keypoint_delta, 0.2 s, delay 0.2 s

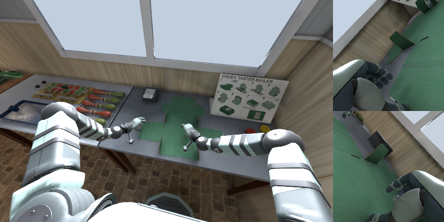R 117 670 404, -14 91 38, -32 -41 85, 32, tips 13 9 104, 12 70 105, 5 37 62, -8 34 56. L -166 673 445, 27 91 33, -56 42 -71, 49, tips 11 -9 104, 18 -70 106, 4 -70 105, -10 -70 102. Base. Camera 698, 0 76 65, 100 0 0

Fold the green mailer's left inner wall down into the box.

R500505500503502496500498504t501496501m500500500r500500500 L503497500500500499500499499t501500501i500500500m500500500r500500500
